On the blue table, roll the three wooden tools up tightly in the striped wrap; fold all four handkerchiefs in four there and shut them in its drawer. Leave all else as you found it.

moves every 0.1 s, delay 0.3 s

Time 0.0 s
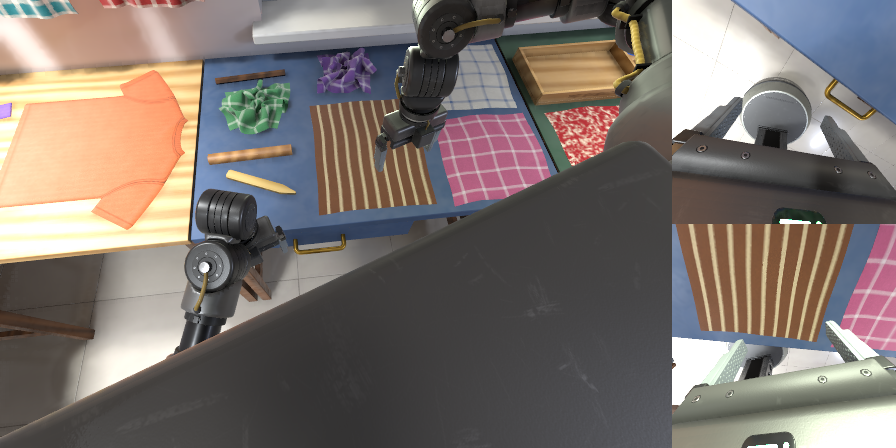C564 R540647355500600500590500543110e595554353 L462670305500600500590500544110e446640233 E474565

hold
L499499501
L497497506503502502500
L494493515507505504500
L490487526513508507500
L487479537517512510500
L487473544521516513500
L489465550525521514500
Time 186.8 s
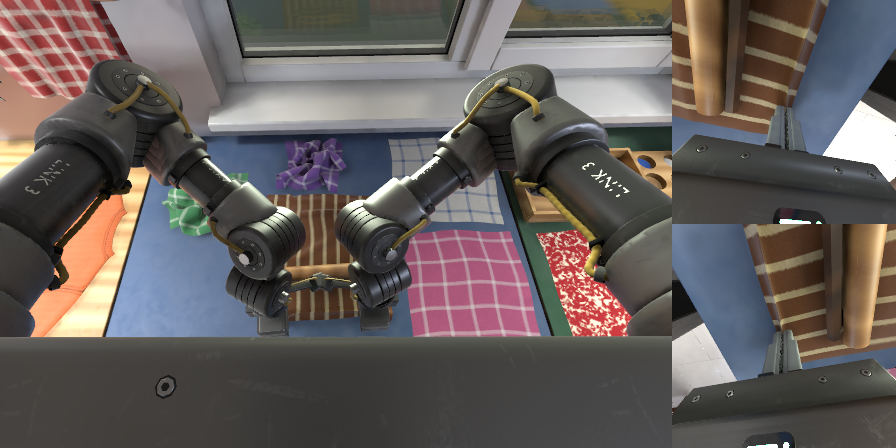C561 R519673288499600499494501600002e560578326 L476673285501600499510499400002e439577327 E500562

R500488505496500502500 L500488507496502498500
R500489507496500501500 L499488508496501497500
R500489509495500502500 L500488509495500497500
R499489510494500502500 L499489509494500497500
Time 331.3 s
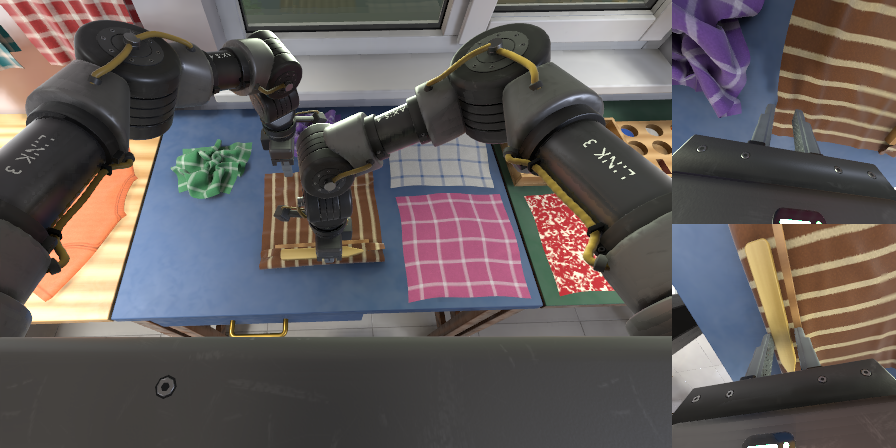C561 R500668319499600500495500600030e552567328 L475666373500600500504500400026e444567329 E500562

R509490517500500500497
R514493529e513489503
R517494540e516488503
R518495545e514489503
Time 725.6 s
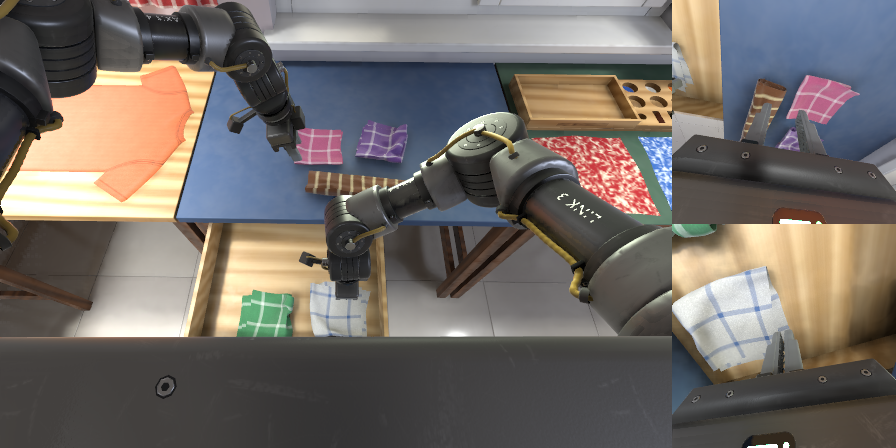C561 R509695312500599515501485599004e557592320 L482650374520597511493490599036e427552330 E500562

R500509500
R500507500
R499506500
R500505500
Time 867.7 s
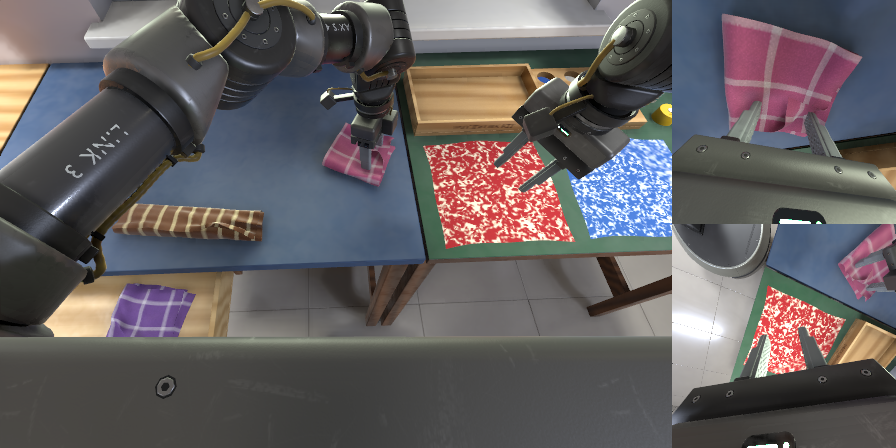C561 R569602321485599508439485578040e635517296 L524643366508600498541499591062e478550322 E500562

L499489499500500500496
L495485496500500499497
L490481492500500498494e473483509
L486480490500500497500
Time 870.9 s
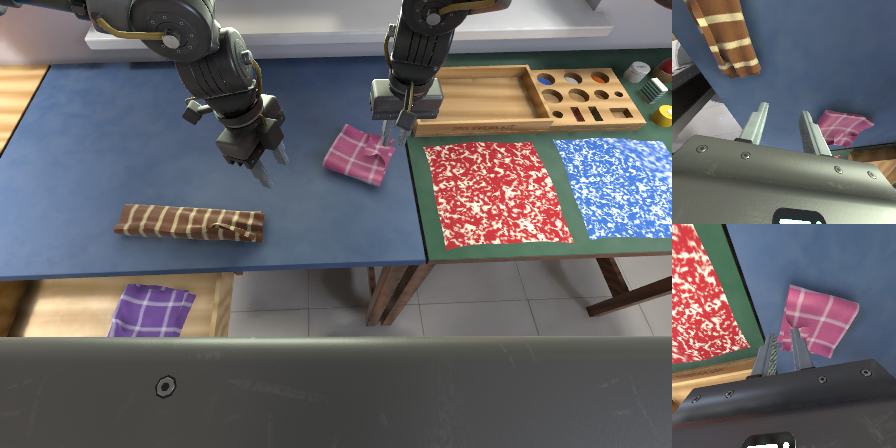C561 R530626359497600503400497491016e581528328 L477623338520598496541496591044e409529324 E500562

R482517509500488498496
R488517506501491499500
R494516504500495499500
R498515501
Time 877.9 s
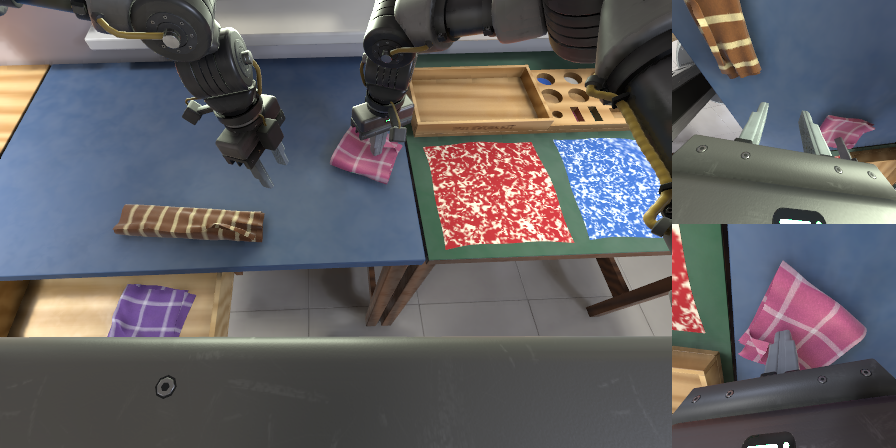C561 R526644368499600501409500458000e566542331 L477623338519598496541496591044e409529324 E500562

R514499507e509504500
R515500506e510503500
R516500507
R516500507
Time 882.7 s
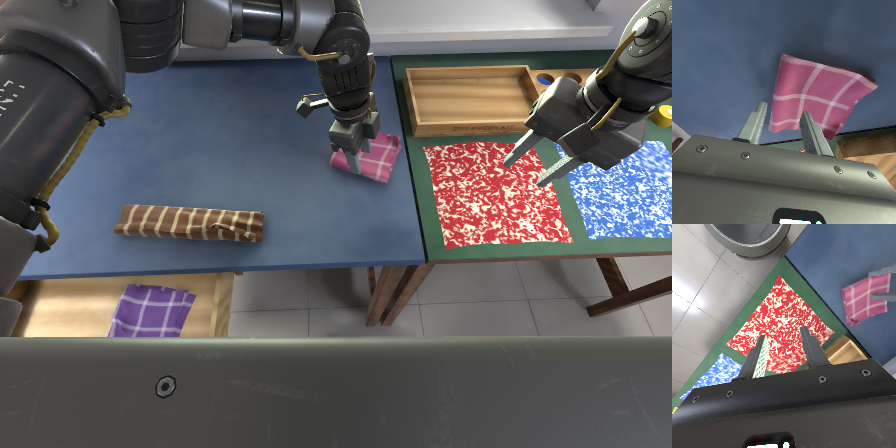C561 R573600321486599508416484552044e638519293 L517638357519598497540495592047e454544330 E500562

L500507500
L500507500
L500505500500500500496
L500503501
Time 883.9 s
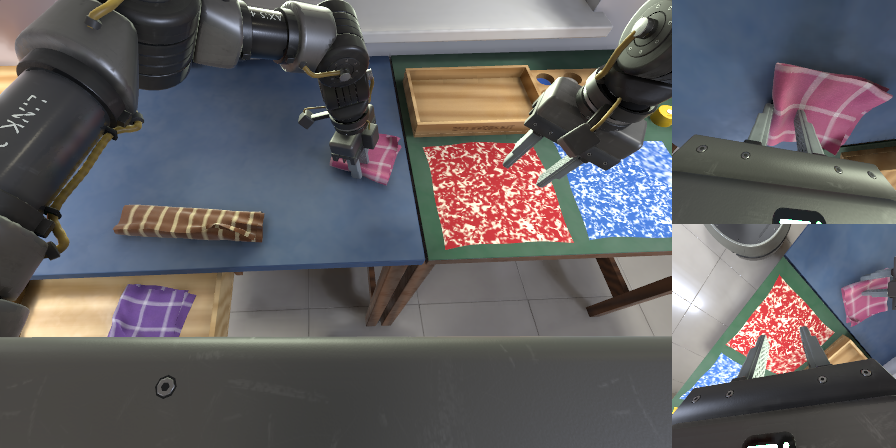C561 R573600321486599508416484552044e638519293 L517645357519598497540495592031e456549329 E500562

L501501502500500500496
L501501502
L501502502500500500495
hold
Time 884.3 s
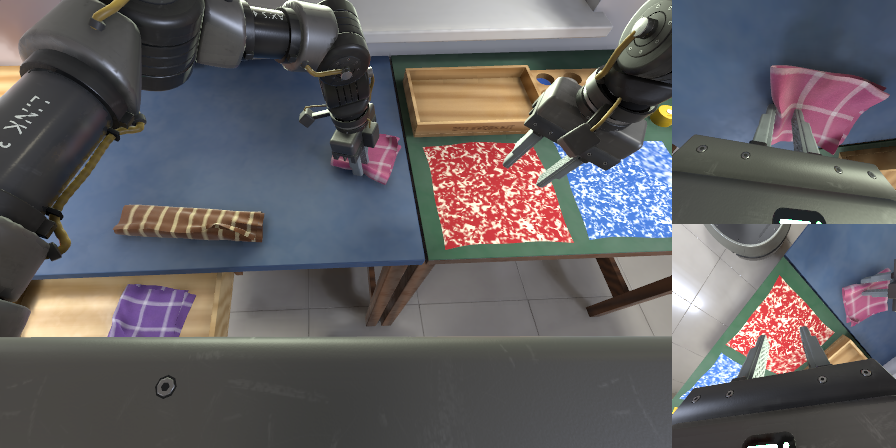C561 R573600322486599508416484552044e638519294 L517645358520598497540495592024e457549329 E500562

L500501502500500500496
L500502502
L501502502500500500494
L501502503500500500494
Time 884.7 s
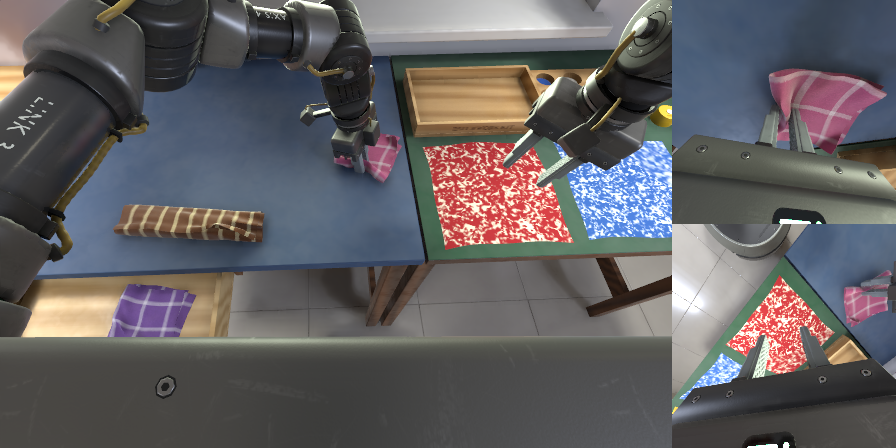C561 R573600322486599508416484552044e638519294 L518645359520598497540495592015e458549329 E500562

L501502503
hold
hold
L500501500
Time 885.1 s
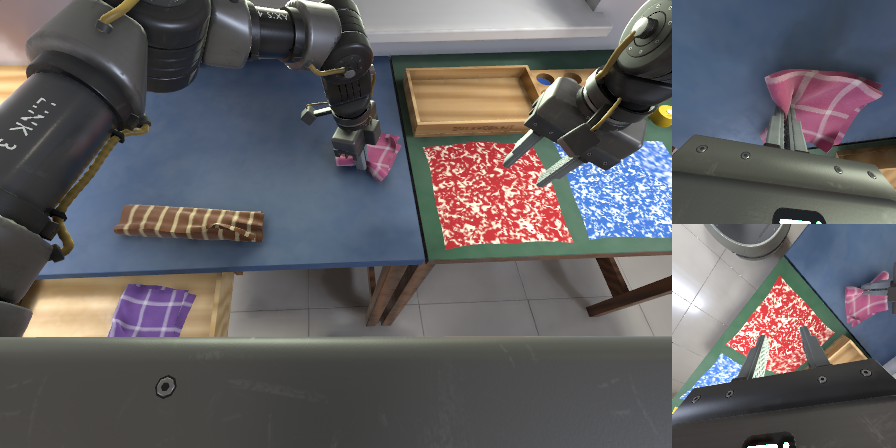C561 R573600322486599508416484552044e638519294 L518644360520598497540495592004e458549329 E500562

L500500500
L500499501
hold
L499499500
hold
R499500500
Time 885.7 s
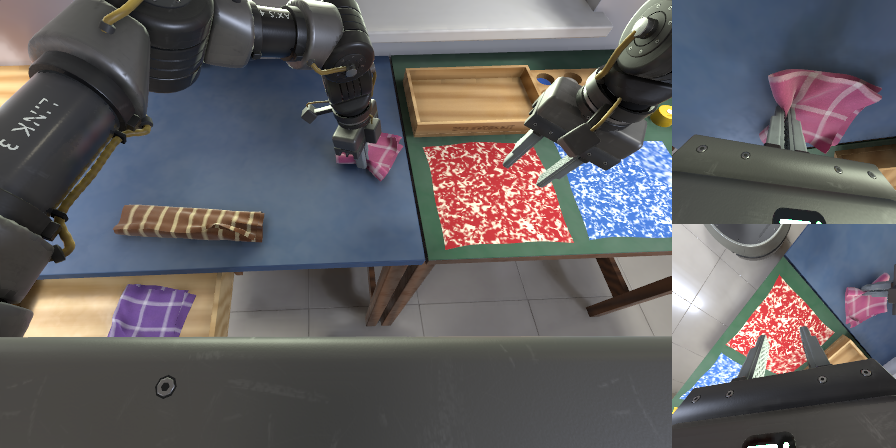C561 R573600321486599508416484552044e638519293 L519644360520598497540495592003e459549329 E500562

L500500500
hold
hold
L500494500
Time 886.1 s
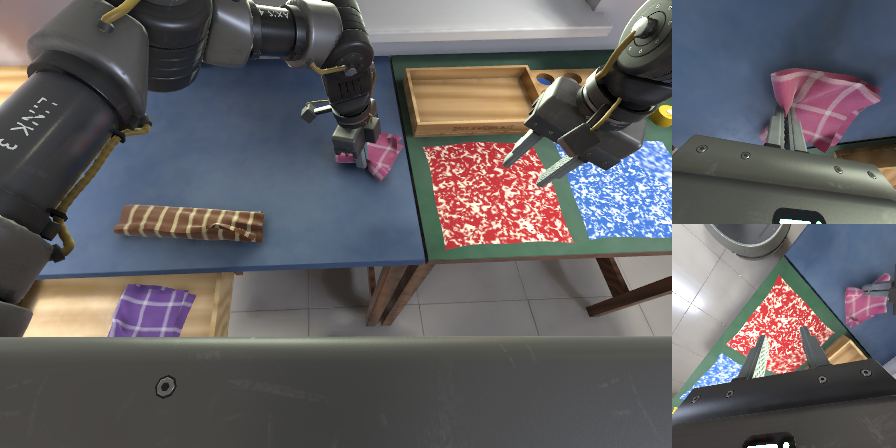C561 R573600322486599508416484552044e638519293 L518644360520598497540495592003e459549329 E500562

L500488500
L500482501
L501480501
L501478502
L501477502
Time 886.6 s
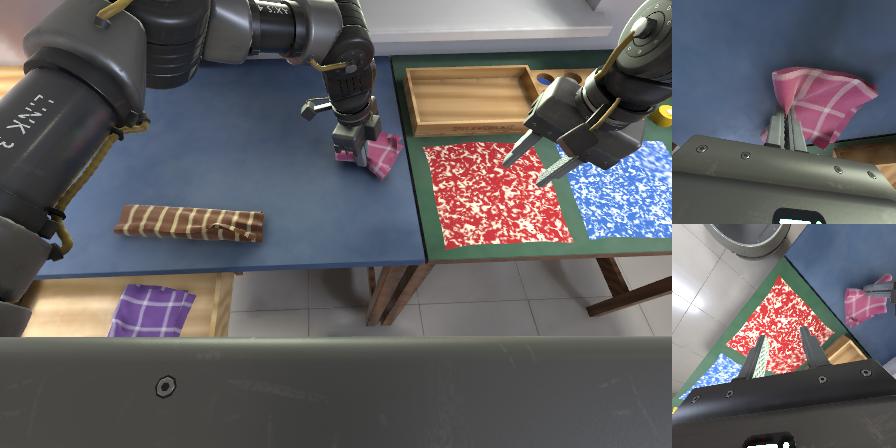C561 R573600322486599508416484552044e638519294 L518642360520598497540495592003e458548329 E500562

L500475502
L500474501
L500473501
L500472501
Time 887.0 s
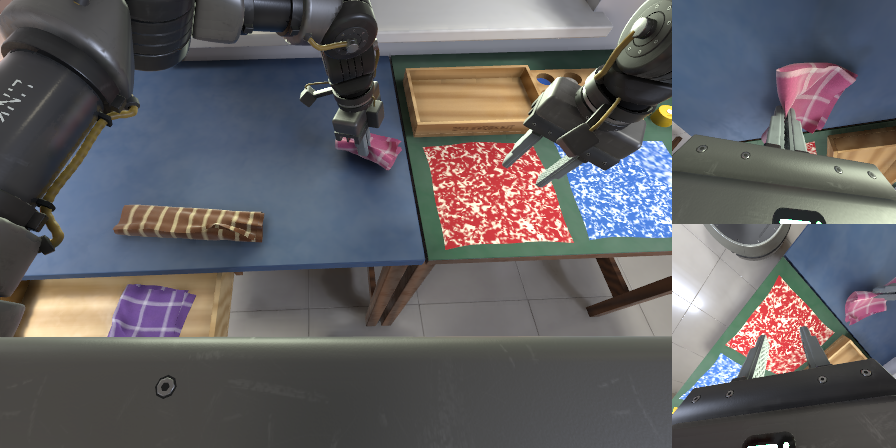C561 R573600322486599508416484552044e638519294 L519634361520598497540495592003e458542329 E500562

L498472499499499501500
L495471497500498501500
L492471494500496500500
L489471493500495500500
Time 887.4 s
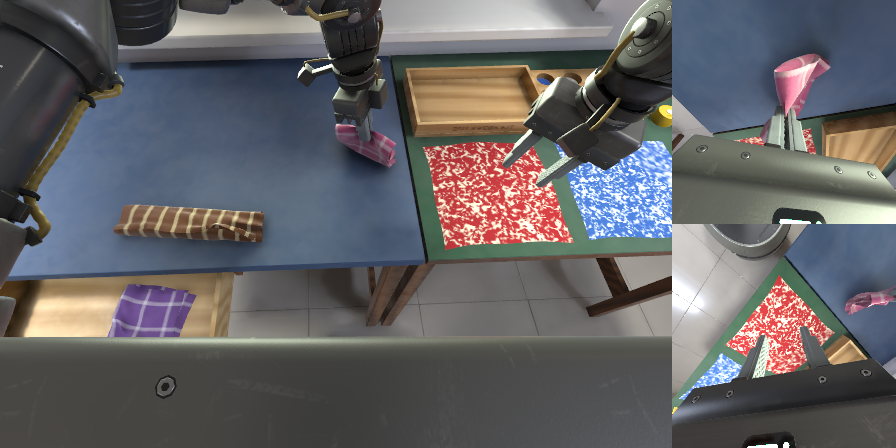C561 R573600322486599508416484552044e638519294 L519623361520598497540495592003e457535328 E500562

L488476492499495500500
L491481493500496500500
L495489496
L498496499500499500500
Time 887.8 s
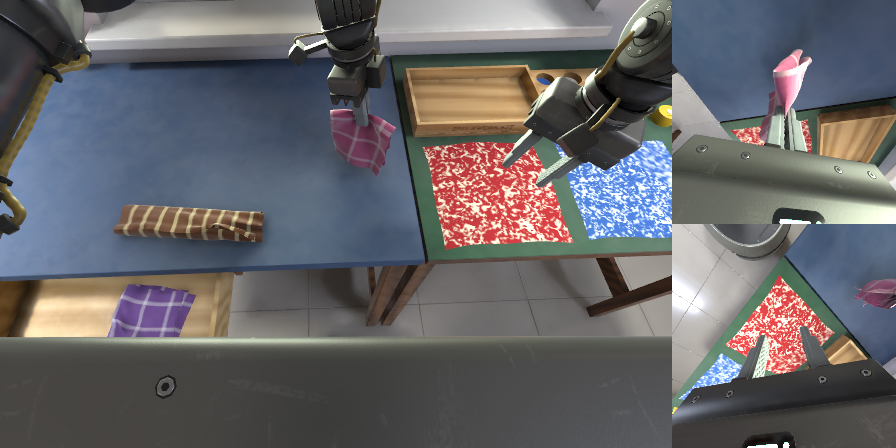C561 R573600322485599508416484552044e638519294 L516612360519598498535495594003e452527327 E500562

L500500500
hold
hold
hold
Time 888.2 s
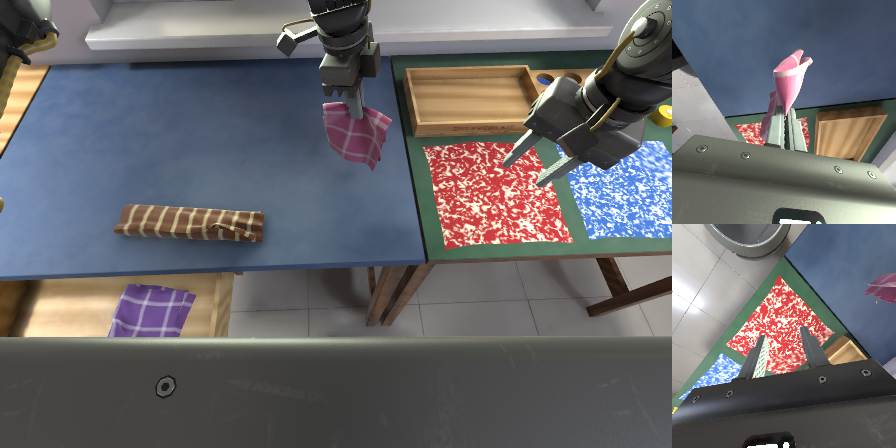C561 R573600322486599508416484552044e638519294 L513607358519598499532495595003e448523327 E500562

hold
hold
hold
hold
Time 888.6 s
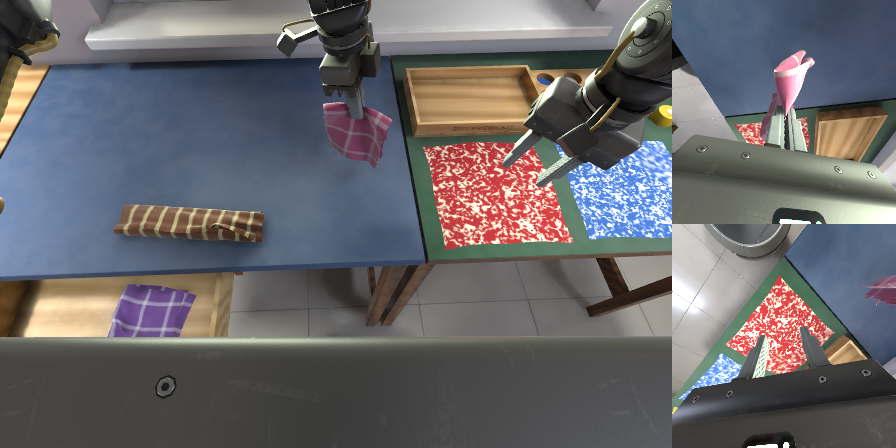C561 R573600322486599508416484552044e638519294 L514607358519598498532495595003e448523327 E500562

hold
hold
hold
hold
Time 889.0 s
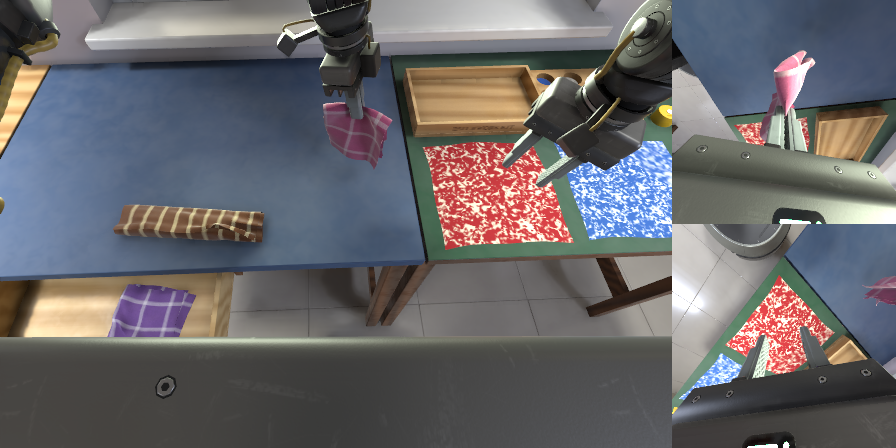C561 R573600322486599508416484552044e638519294 L514607358519598498532495595003e448523327 E500562

hold
hold
hold
B500500504
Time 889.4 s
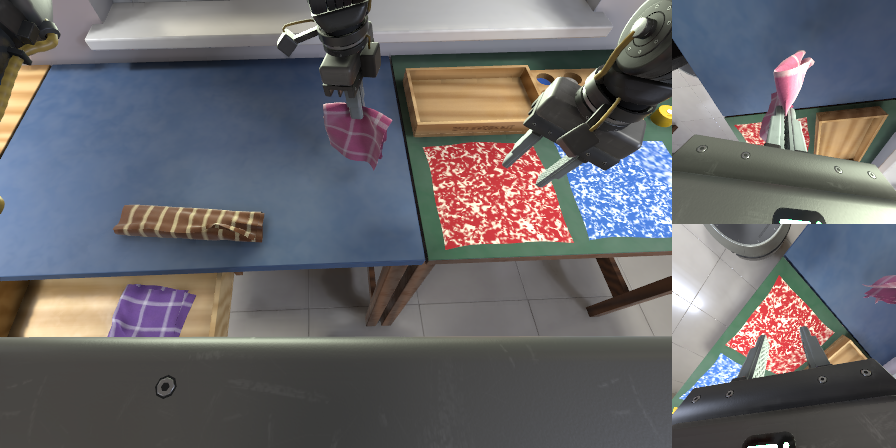C561 R573600322486599508416484552044e638519294 L514607358519598498532495595003e448523327 E500562

B500500513
B500500524
B500500536
L498500500 B500500546
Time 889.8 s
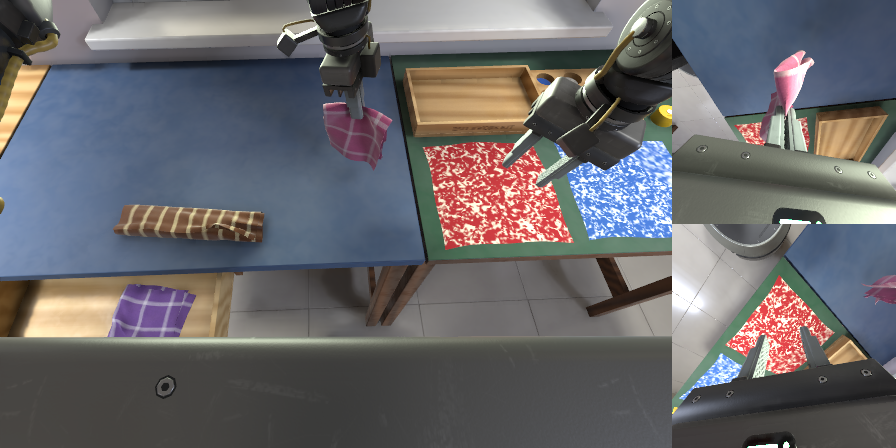C561 R573600322486599508416484552044e638519294 L514607358519598498532495595003e448523327 E500562

R498500501 L498500500 B500500556
L498500500 B500500563
B500500570
B500500575
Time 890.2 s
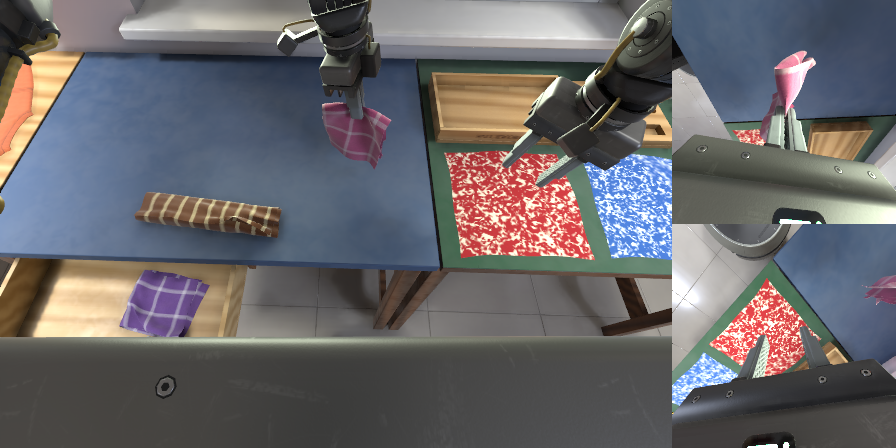C561 R573600322485599508416483552044e638519294 L513607358519598498532495595003e448523327 E500562

R499499500 L499499500 B500500580
L499499500500499500500 B500500585
B500500585
B500500585
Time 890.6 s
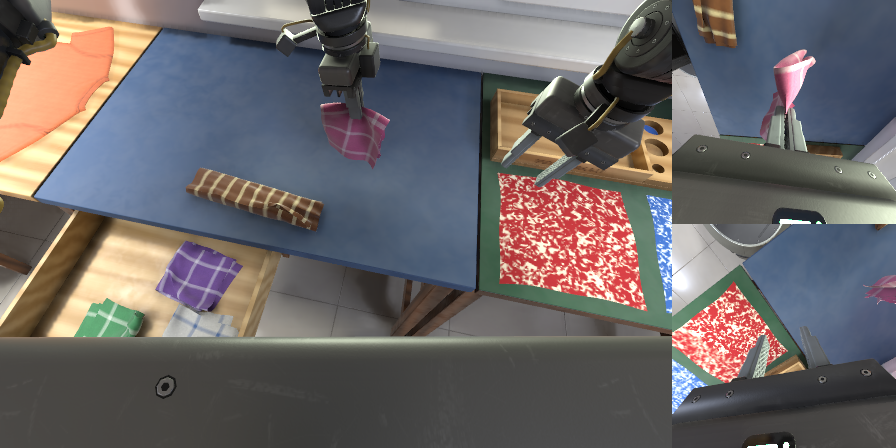C561 R573600322486599508416484552044e638519294 L513607358519598498532495595003e448523327 E500562

B500500582
R500500499 B500500580
B500500574
B500500568
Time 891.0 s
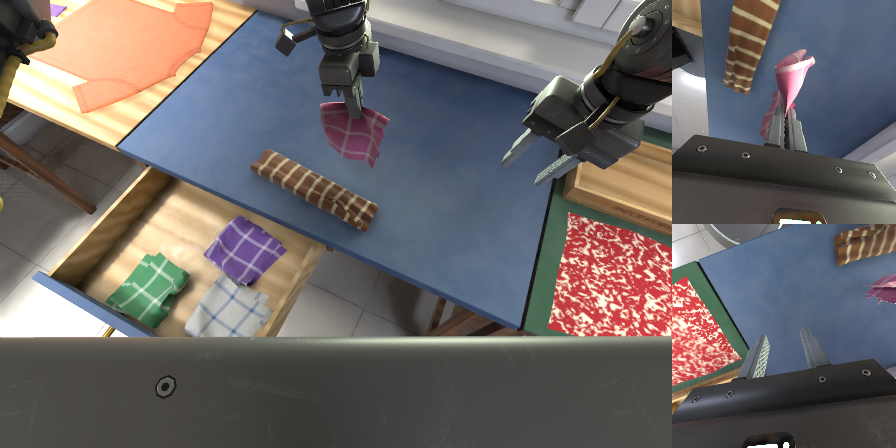C561 R573600322486599508416484552044e638519294 L513607358519598498531496595003e448523327 E500562

B500500560
R501500499 L501500499 B500500550
B500500541
B500500530
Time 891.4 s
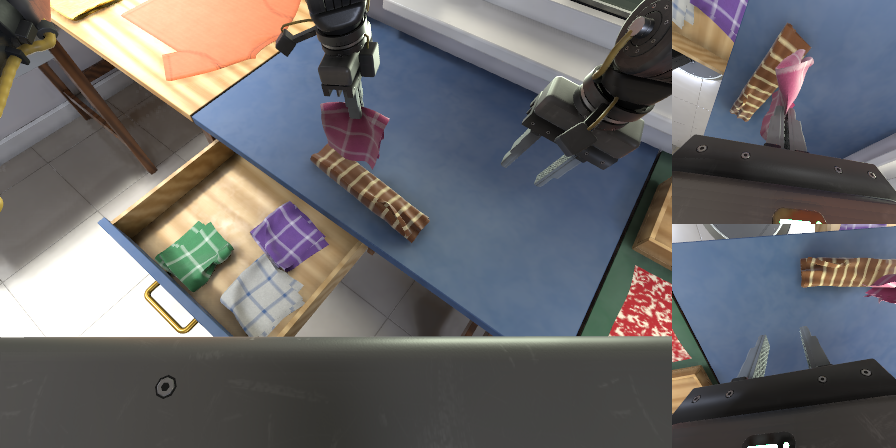C561 R572600322486599508416484552044e638519294 L513607358520598498531496595003e448523327 E500562

B500500520
R501499499 L501499500500501500500
L502499500
hold
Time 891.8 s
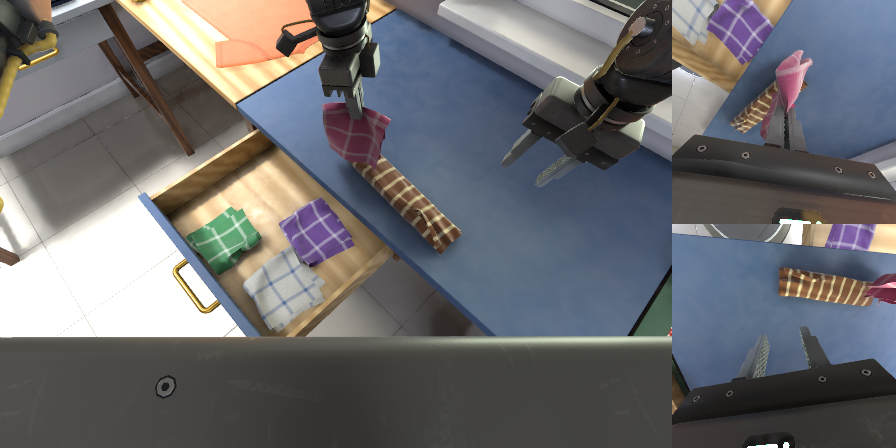C561 R573600322486599508416484552044e638519294 L513607358520598498531495595003e448523327 E500562

L501500499
R500500500
hold
hold
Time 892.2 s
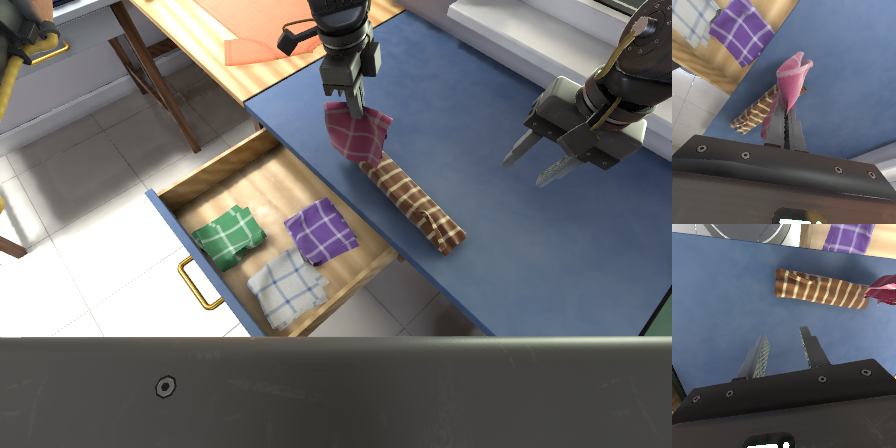C561 R573600322486599508416484552044e638519294 L514607358520598498532495595003e448523327 E500562

hold
hold
hold
hold
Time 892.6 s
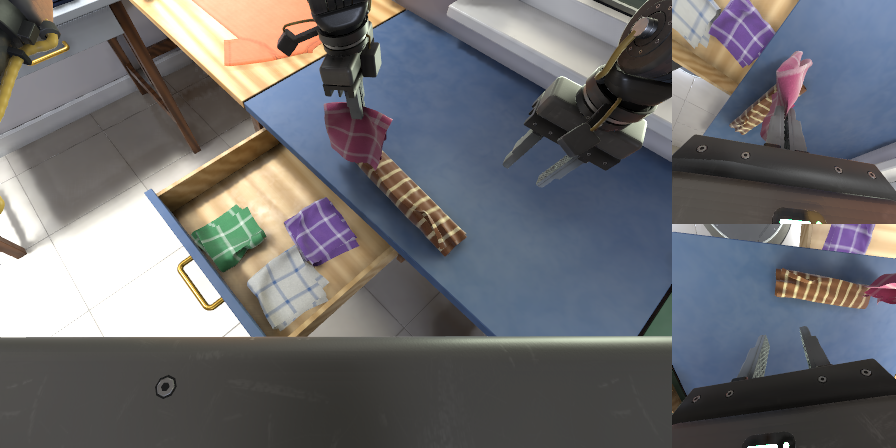C561 R573600322486599508416484552044e638519293 L514607358520598498532495595003e449523327 E500562

hold
hold
L492500504500495500500
L483499509500490500500
L476499513500485500500
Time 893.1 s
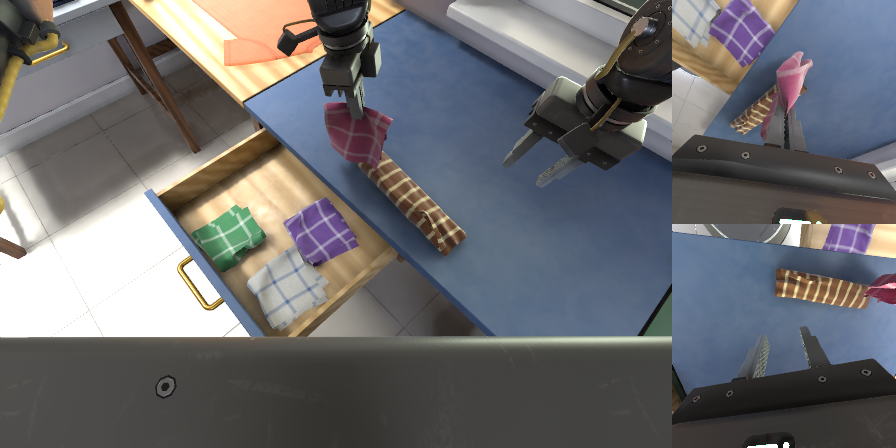C561 R573600322486599508416484552044e638519293 L514607358520598498532496595003e448523327 E500562

L473499515500483500500
L471500516500482500500
L470500516500482500500
L469500515500481500500
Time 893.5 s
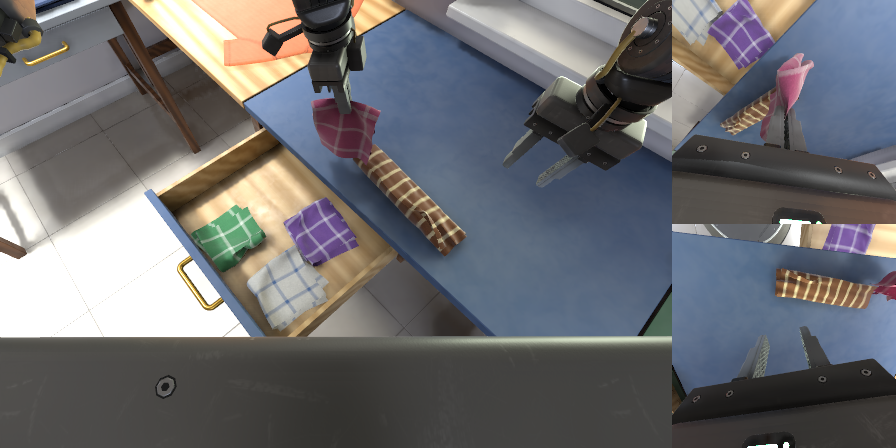C561 R573600322486599508416484552044e638519293 L507606361520598501517496598003e444524327 E500562

L467500514500481500500
L464501511500480500500
L462504509500480500500
L462507506500480500500
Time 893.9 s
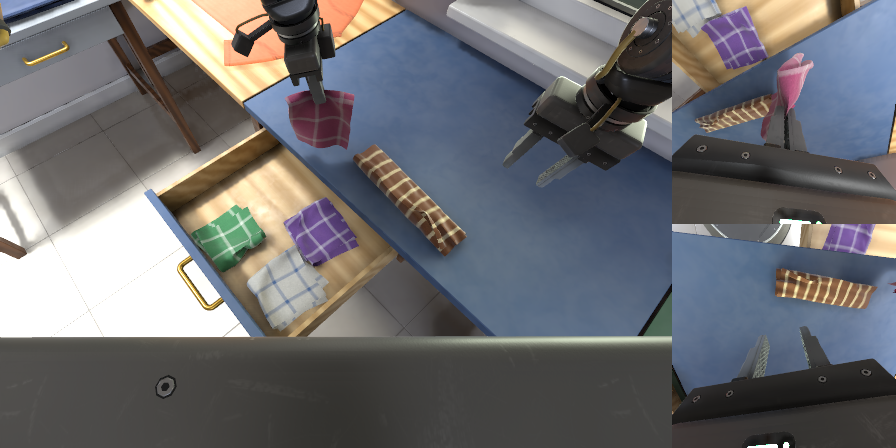C561 R573600322485599508416484552044e638519293 L495606368519598506492496600003e435525328 E500562

L460509504500481500500
L459512502500481501500
L459515501500482501500
L462518500500483500500
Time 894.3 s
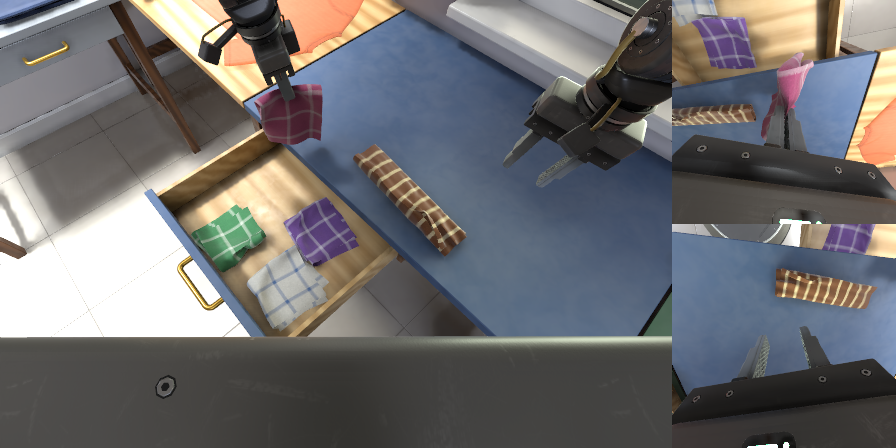C561 R573600322486599508416484552044e638519293 L480608371517598511465496594003e423527327 E500562

L467520499500486500500
L474523499500489500500
L481524499501492501500
L485526500501494501500
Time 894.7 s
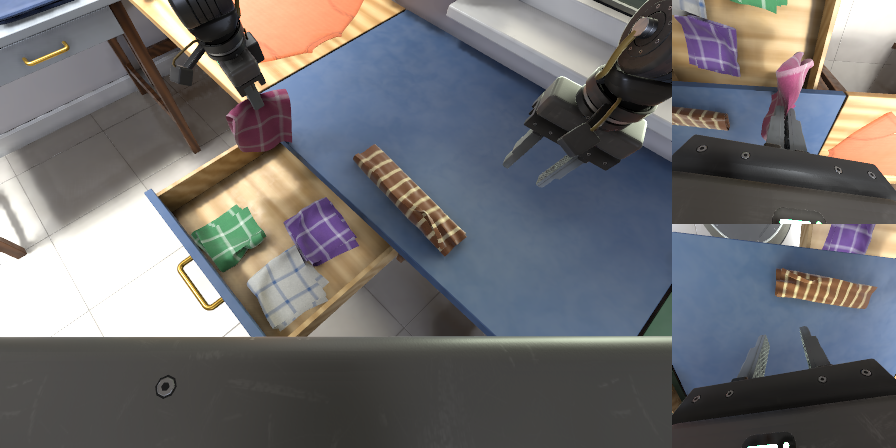C561 R573600322485599508416484552044e638519293 L465615372513598514443496582003e411531325 E500562

L488527500500495500500
L490525500500496500500
L492520500500497500500
L496511500
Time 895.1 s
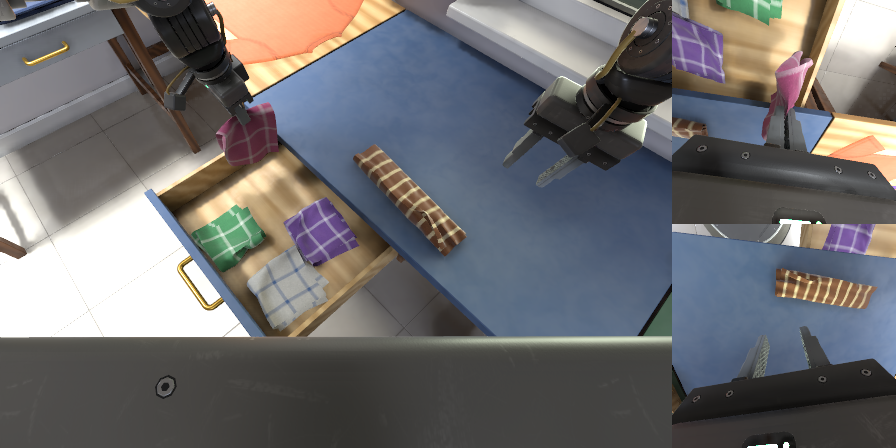C561 R573600322486599508416484552044e638519293 L457624371511598516435495576003e404537324 E500562

L499504500501499500500
hold
hold
hold
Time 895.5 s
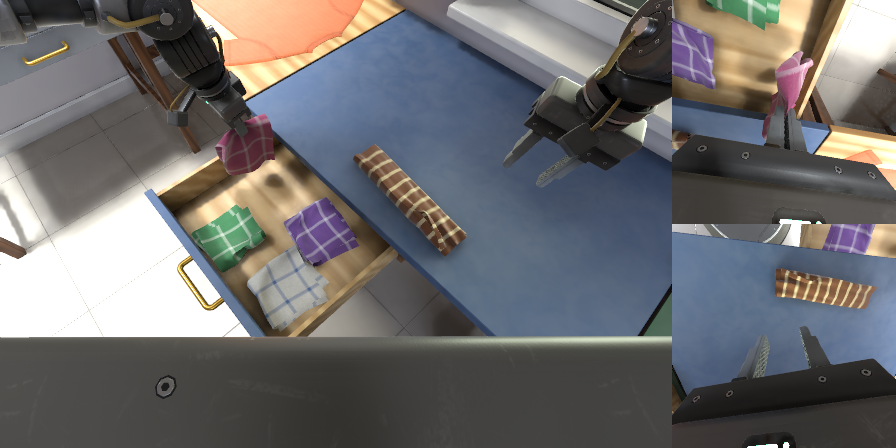C561 R573600321486599508416484552044e638519293 L454631371511598516432495574003e403543324 E500562

hold
hold
hold
hold
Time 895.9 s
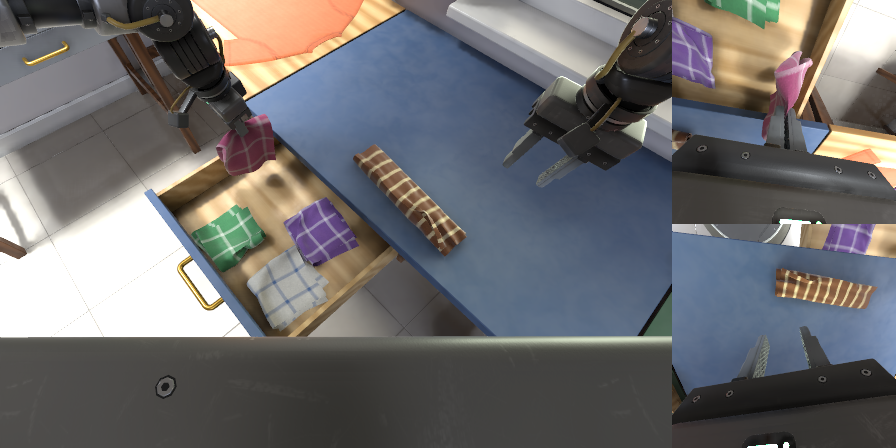C561 R573600322486599508416484552044e638519293 L455631371510598517432494573003e403543324 E500562

hold
hold
hold
hold
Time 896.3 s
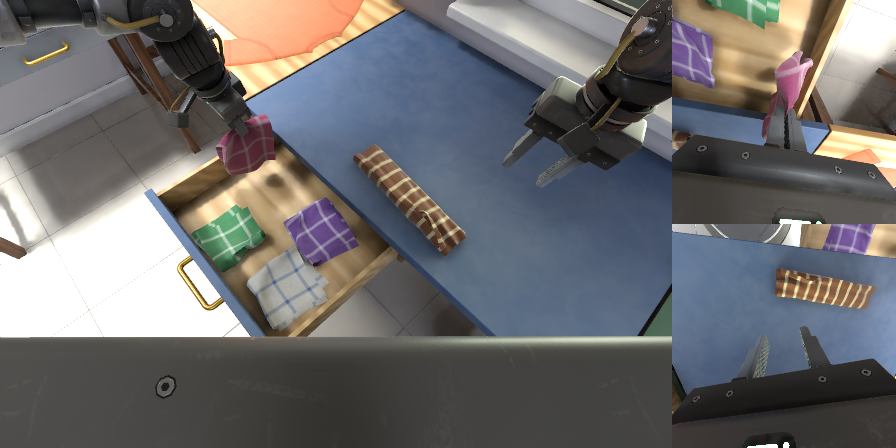C561 R573600322486599508416484552044e638519293 L455631371510598517432494573003e402543324 E500562

hold
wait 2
L500507501501500501500
L500514502503500503500
L500519503504500504500
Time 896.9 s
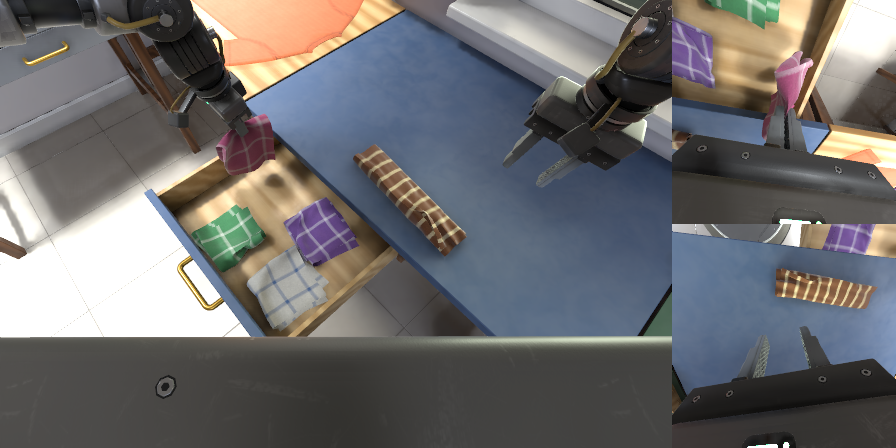C561 R573600322486599508416484552044e638519293 L455631371510598517432494573003e403543324 E500562

L500518504505500505500
L498517505505500505500
L496515507506500505500
L495513508505500504500
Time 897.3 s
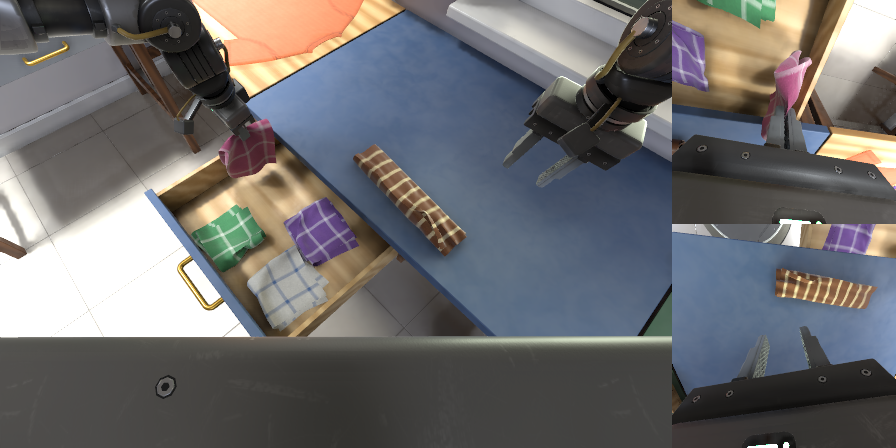C561 R573600322486599508416484552044e638519293 L455636372507598520432490573003e404545324 E500562

L496512506504500504500e507504503
L500510501503500503500
L505508497
L510508492502500501500
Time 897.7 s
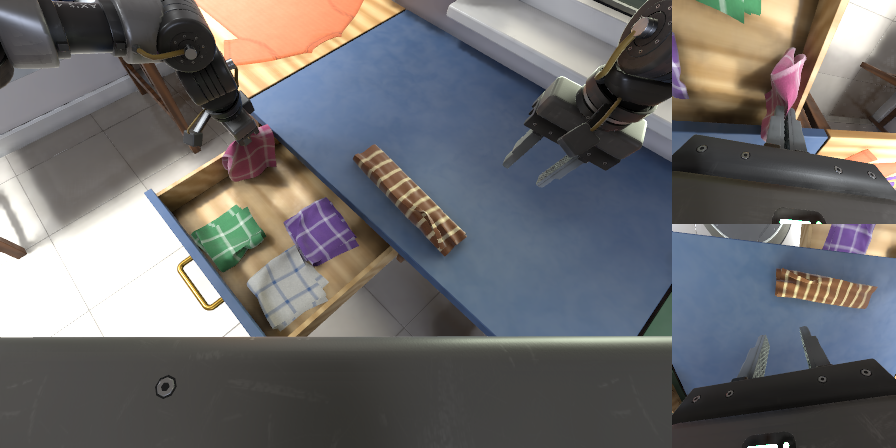C561 R573600322486599508416484552044e638519293 L453642375501596527433480572003e407549325 E500562

L512507489
L513508487
L513509488499500499500
L513510488
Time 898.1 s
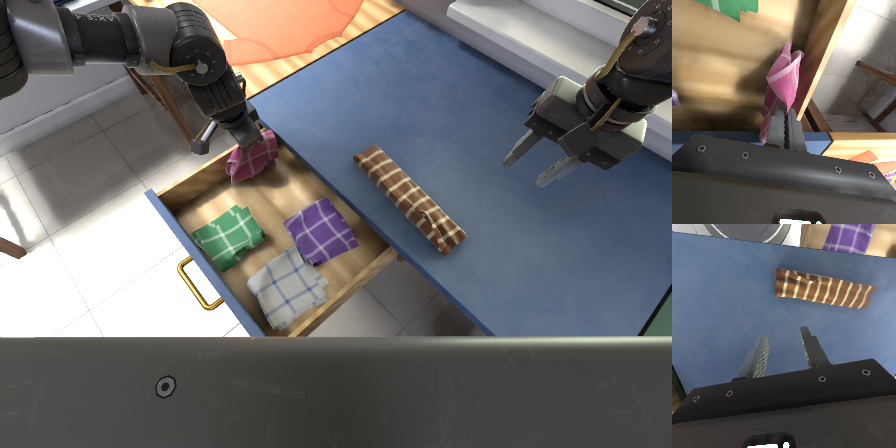C561 R573600322486599508416484552044e638519293 L455646374498595530434476571003e409551326 E500562

L512509488499500499500
L513510487499500499500
L513512486498500498500
L512512487498500498500
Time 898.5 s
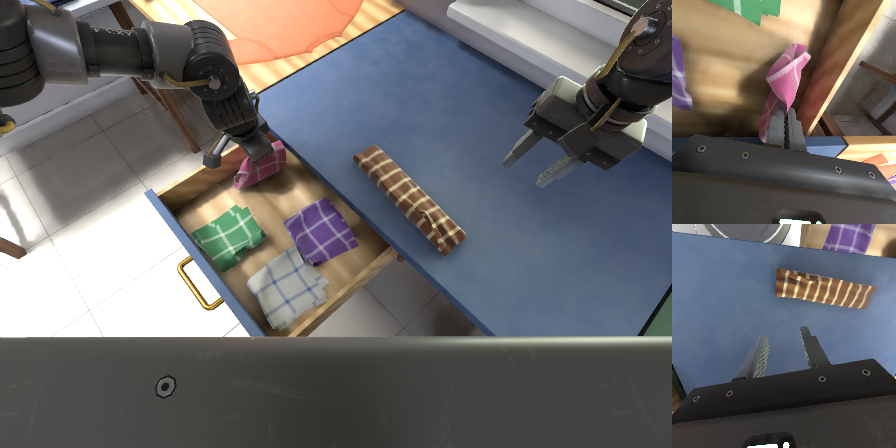C561 R573600322486599508416484552044e638519293 L460649369499595530434477571003e412553327 E500562

L510510490498500498500
hold
L502502498
hold
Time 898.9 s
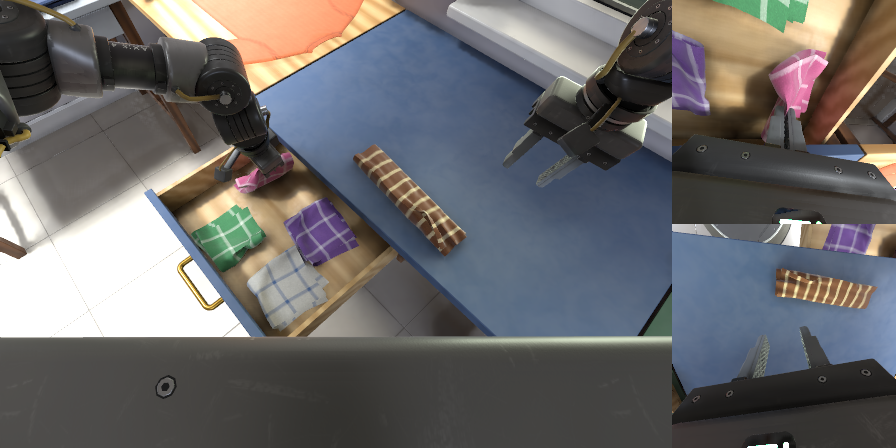C561 R573600322486599508416484552044e638519293 L465654364501596528433480572003e414557327 E500562

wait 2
L504504496
L508508491499500499500
L512511488498500498500
L512511488498500498500
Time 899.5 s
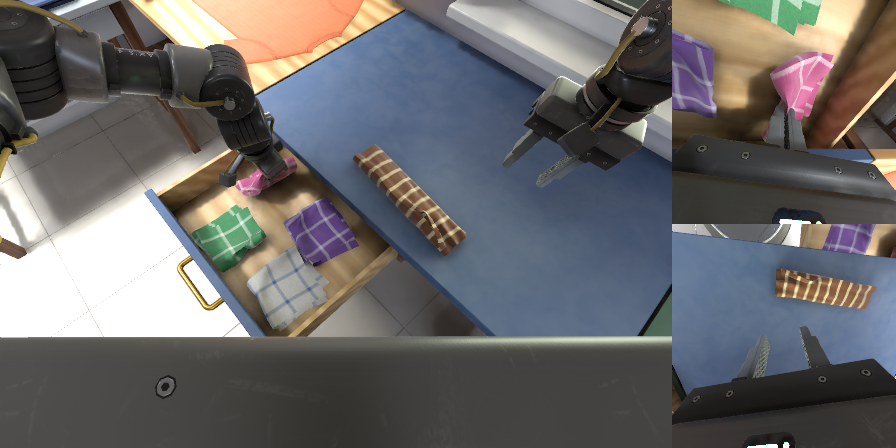C561 R573600322486599508416484552044e638519293 L466655363502596527433481572003e415558327 E500562

L512512489498500498500
L510512490498500498500
L509511491498500498500
L508511491498500499500
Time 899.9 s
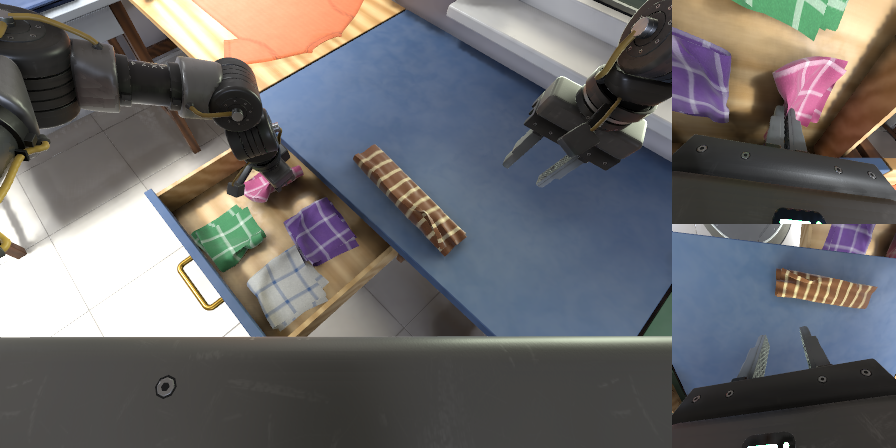C561 R573600322486599508416484552044e638519293 L471660358504597525433484572003e417561328 E500562

L508511491498500498500
L508512491498500498500
L507511492498500498500
L506508494
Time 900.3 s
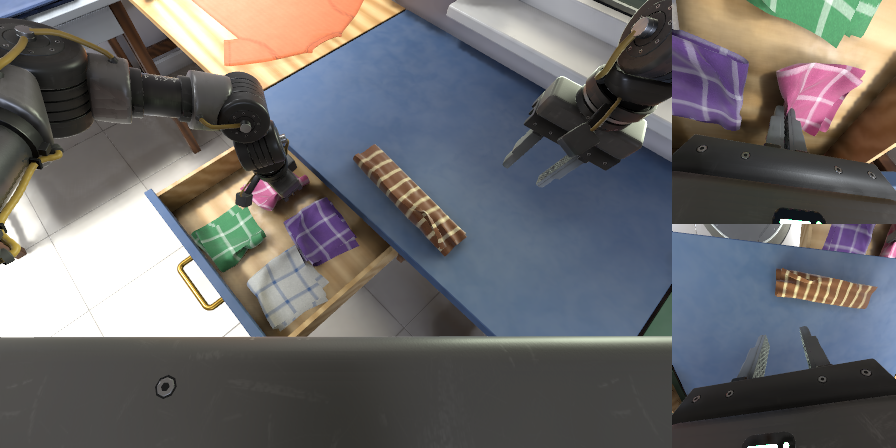C561 R573600322486599508416484552044e638519293 L475664355506597522433487573003e419565327 E500562

L503504496499500499500
hold
hold
hold
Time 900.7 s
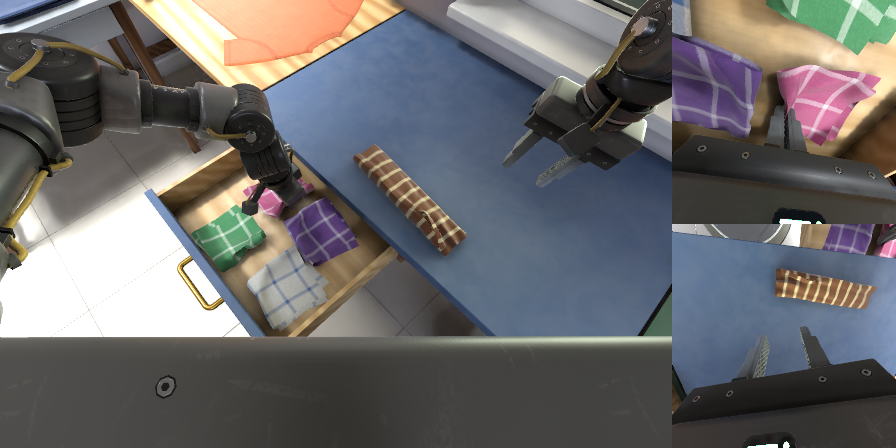C561 R573600322486599508416484552044e638519293 L477668352508598520432491573003e420569327 E500562

hold
L501501499499500500506
L501501499499500499511
L501500499498500498500
L501499499498500498507
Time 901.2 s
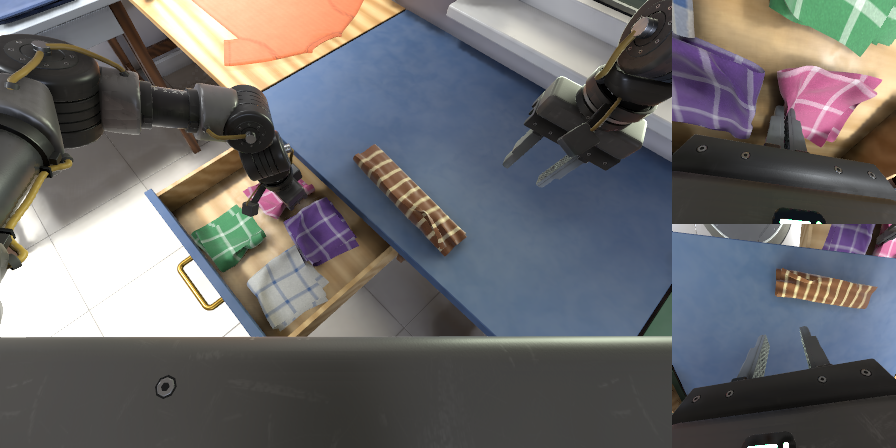C561 R573600322486599508416484552044e638519293 L477668352508598519432491573003e420569327 E500562

L501499499498500498500
L502500499498500498500
L501500499498500498500
L501500499
